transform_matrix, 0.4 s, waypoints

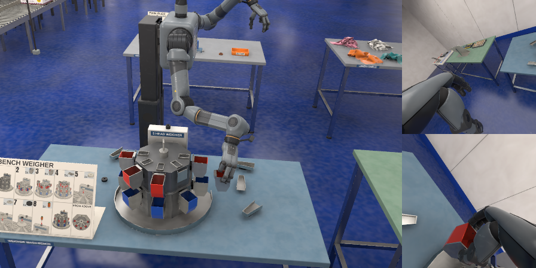R 340 -682 935, -30 -2 -95, 11 -99 -1, 47, tips 16 14 124, 26 77 125, 6 77 125, -13 42 57. L 469 280 1313, 1 1 -100, -86 51 0, 69, tips 17 -4 124, 27 -89 125, 6 -89 125, -13 -40 67. Base. Camera 315 -1935 1865, -6 86 -51, 99 9 5
right matrix: 0.948 0.106 -0.300 0.340 0.104 -0.994 -0.023 -0.682 -0.301 -0.010 -0.954 0.935; gripper: 0.047; thumb: 0.016 0.014 0.124; index: 0.026 0.077 0.125; middle: 0.006 0.077 0.125; ring: -0.013 0.042 0.057
left matrix: -0.507 -0.862 0.006 0.469 -0.862 0.507 0.011 0.280 -0.012 0.000 -1.000 1.313; gripper: 0.069; thumb: 0.017 -0.004 0.124; index: 0.027 -0.089 0.125; middle: 0.006 -0.089 0.125; ring: -0.013 -0.040 0.067
base: 0.000 0.000 0.000

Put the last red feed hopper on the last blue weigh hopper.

right matrix: 0.899 -0.328 -0.291 0.287 -0.311 -0.945 0.104 -0.726 -0.309 -0.003 -0.951 0.972; gripper: 0.032; thumb: 0.018 0.035 0.120; index: 0.025 0.066 0.124; middle: 0.006 0.066 0.123; ring: -0.013 0.041 0.057
left matrix: -0.507 -0.862 0.006 0.469 -0.862 0.507 0.011 0.281 -0.012 0.000 -1.000 1.313; index: 0.028 -0.089 0.125
